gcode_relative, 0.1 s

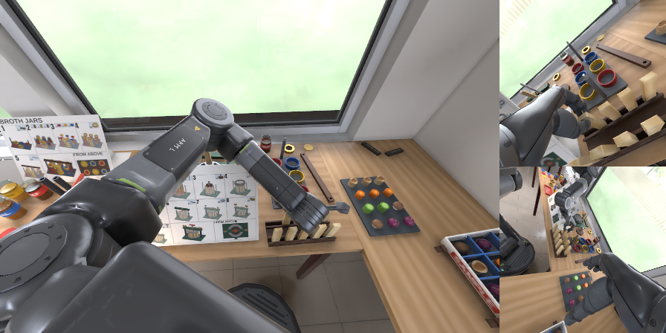R 448 -400 385, 0 0 -100, 17 99 0, 96, tips 15 -12 123, 21 106 124, 4 106 125, -13 107 122, -28 104 102. L 389 47 119, 0 0 -100, -85 -52 0, 7, tips 15 -37 125, 24 -60 125, 6 -59 126, -10 -40 61, -21 -40 55. Base. Head 27 48. Camera 63 33 685, 59 31 -75, 46 -89 0

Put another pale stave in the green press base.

T2 G91 G1 X3.2 Y5.7 Z15.6 A0.0 B0.0 C-0.8 S0.0
T2 M100 (ring) 0.0 0.0 -1.0
